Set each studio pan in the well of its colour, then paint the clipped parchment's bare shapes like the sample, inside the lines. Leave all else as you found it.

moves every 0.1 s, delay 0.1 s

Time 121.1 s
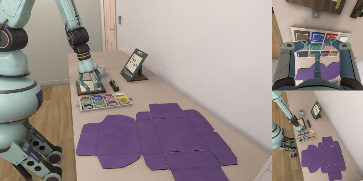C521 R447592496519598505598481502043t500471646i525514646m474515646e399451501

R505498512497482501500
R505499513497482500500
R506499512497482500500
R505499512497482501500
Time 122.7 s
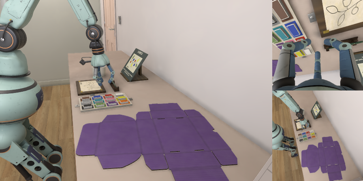C521 R456591518510599504541492591043t500471646i525514646m474515646e404454510

R505500512498482500500
R505500513498482500500
R505500513498482501500
R506500512499482501500
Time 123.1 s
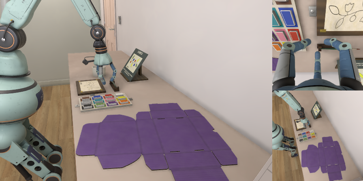C521 R458591523508600503515496599043t500471646i525514646m474515646e406456512

R505501512499482501500
R505501512499482501500
R505501512499481501500
R506500512499482501500
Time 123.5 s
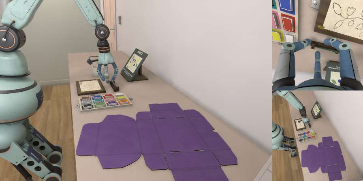C521 R460591528505600503487497599043t500471646i525514646m474515646e408458515

R505501512499482501500
R505501512499482501500
R505501513499482501500
R505501513500482501500
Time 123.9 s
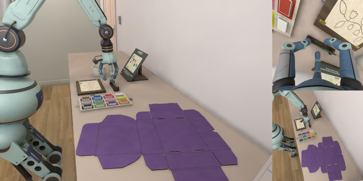C521 R462591534502600503460498592043t500471646i525514646m474515646e410460517

R505502512500482501500
R505502512500482501500
R506502512500483500500
R506504513500486500500
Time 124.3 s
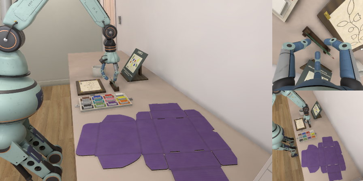C521 R464592539500600503437498578043t500471646i525514646m474515646e412462520

R506505514500489500500
R504507510500493500500
R502508505
R501505502500500500500
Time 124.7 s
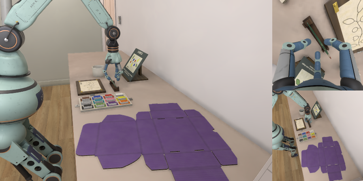C521 R466595544499600503426498568043t500471646i525514646m474515646e414465522

hold
R500501500
hold
hold
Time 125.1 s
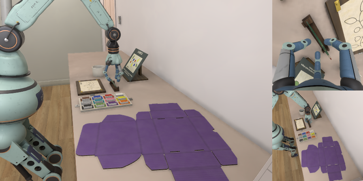C521 R466596544499600503427498568043t500471646i525514646m474515646e415466523

hold
R499504503t500505500i496498500m504498500
R499509505500501500500
R499513505t500505500i496498500m504498500
R499514503500501500500t500503500i497498500m504498500
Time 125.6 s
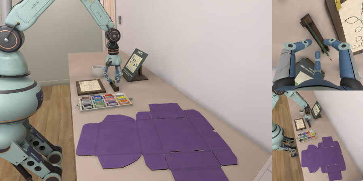C521 R466598545499600503427498568035t500475646i522513646m477513647e416468524

R499511501500501500500t500503499i496498499m504498499
R500507501500501500500t500501500i498499500m502499500
Rt500503499i497498499m503498499
Rt500499500i501500500m499500500
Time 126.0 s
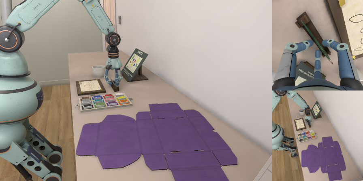C521 R466603546499600503428498569029t500478646i519511646m480512646e418470525

Rt500502499i497498499m504498499
Rt500499501i501501501m499500501
Rt500503501i498499500m502499500
Ri498499500m502499500
Rt500503501i498499501m502499501
Rt500503501i498499501m502499501
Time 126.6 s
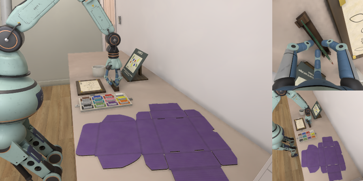C521 R466602546499600503428498569023t500480647i517510646m483510646e418470525

Rt500503500i498499500m502499500
Rt500505499i497498500m502499500
Rm502499500
Rm502499500
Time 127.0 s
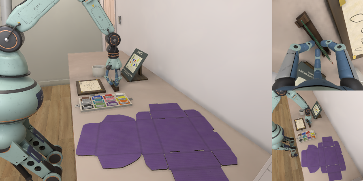C521 R466602546499600503428498569017t500485647i515509647m485509647e418470525

Rt500501500m503498500
hold
hold
hold
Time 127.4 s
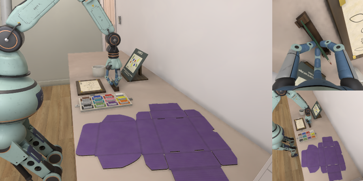C521 R466602546499600503428498569013t500486647i514508647m487507647e418470525

Ri498499500
Ri495497498
hold
Ri495497497
Ri495497497m501500500
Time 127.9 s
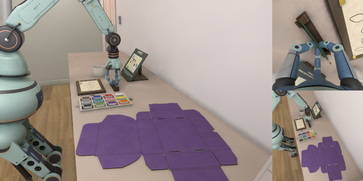C521 R466602546499600503428498569011t500486647i511506646m488507647e418470525

Rm502500499
Rt500501500m502501499
Rm503501499
Rt500502499
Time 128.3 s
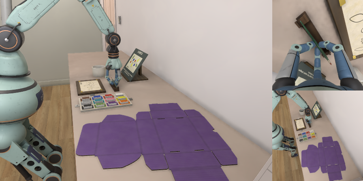C521 R466602546499600503428498569010t500486647i510506645m488507647e418470525

hold
hold
R500496500
R500490500
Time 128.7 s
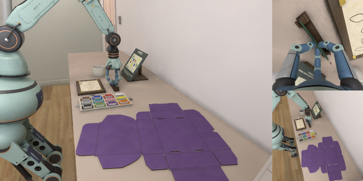C521 R466602546499600503428498569010t500487646i510506645m488507647e418469525

R499480501498500500500
R497472504496500499500
R493467510491500497500
R489463517485500496500
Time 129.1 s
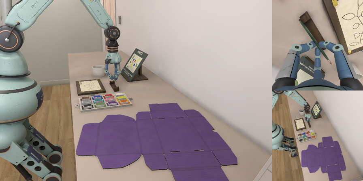C521 R465591548502600496428504569010t500487646i510506645m488507647e411463525

R486466524483500495500
R484473527483500495500
R483477529483500495500
R482480531482500495500
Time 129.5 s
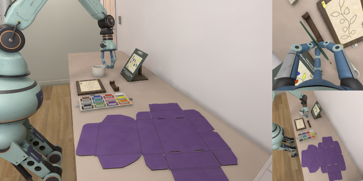C521 R458578558510595470429527565010t500487646i510506645m488507647e402460535

R481484533483500495500
R480486534483500495500
R480487534483500496500
R479489535483500496500
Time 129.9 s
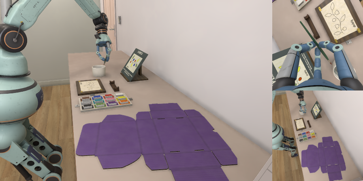C521 R450570572517583447432549555010t500487646i510506645m488507647e398466549

R480491535483500496500
R481493534484500496500
R482496531487500497500
R485499526491500498500
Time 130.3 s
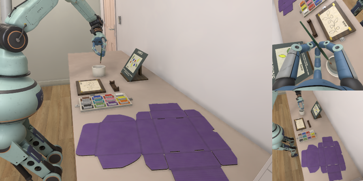C521 R442566586522568430436564542010t500487646i510506645m488507647e395478564

R490503516495500499500
R495506507
hold
R500502501
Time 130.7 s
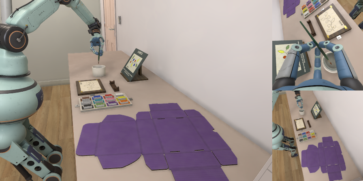C521 R439567591522564427436566539010t500487646i510506645m488507647e394482568

hold
hold
hold
R500507500
R500515500
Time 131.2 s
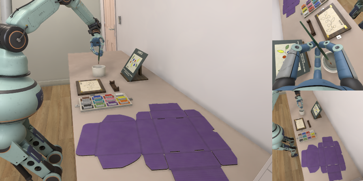C521 R439569591522565427436566539010t500487646i510506645m488507647e394483569

R500523500
R500526500501500500500
R500522500
R500514499
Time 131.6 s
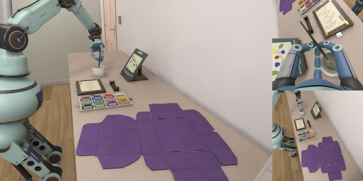C521 R439579591522565427436566540010t500487646i510506645m488507647e396488571

R500507500
hold
R500500500
hold
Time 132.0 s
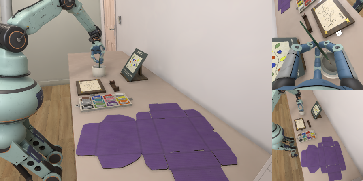C521 R439580591522565428436566540010t500487646i510506645m488507647e396489572

R500499500
R500493500
R500486499
R502476495
R505470488501500500500
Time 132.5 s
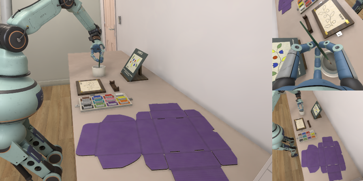C521 R439576591522565428436566540010t500487646i510506645m488507647e395485570

R511477472
R516489457501500500500
R519496451502500501500
R519498450502500501500
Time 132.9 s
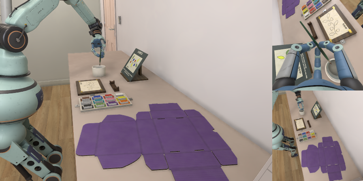C521 R444568577522567429436565541010t500487646i510506645m488507647e397473558

R519499450502500500500
R518500451502500500500
R518501450502500501500
R519501449502500501500
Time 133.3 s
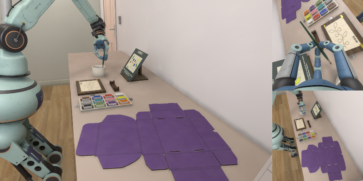C521 R453568555522570431435563543010t500487646i510506645m488507647e400465545

R519500451
R519500450502500500500
R519501450502500500500
R519501451502500500500
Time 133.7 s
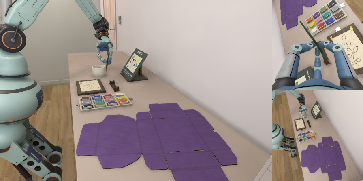C521 R461569533521572434435561546010t500487646i510506645m488507647e403460533

R519501451
R519501450501500501500
R519501450502500501500
R519502450502500500500
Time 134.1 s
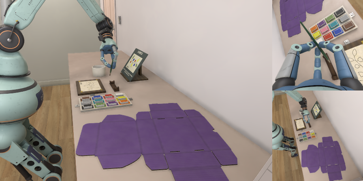C521 R469569511519574436434558547010t500487646i510506645m488507647e405458523

R518504450502500500500
R518507451
R518510452501499500500
R518513454502499500500
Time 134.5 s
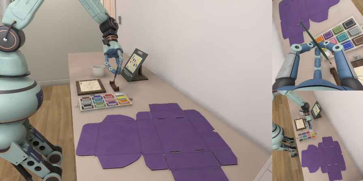C521 R477572490519576438434556549010t500487646i510506645m488507647e410459514

R515515463
R511518471501500500500
R506518484
R503515493
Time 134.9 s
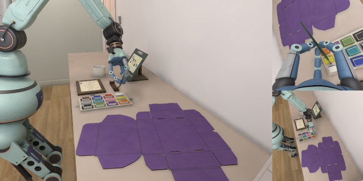C521 R483579475518578440433555551010t500487646i510506645m488507647e416464508

R501510498
R501506500
R500504500
R500502500
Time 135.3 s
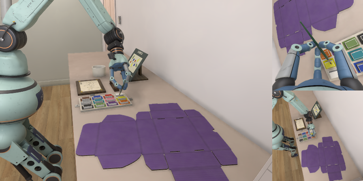C521 R483583474519578440433555550010t500487646i510506645m488507647e418466508

hold
hold
hold
R501504501
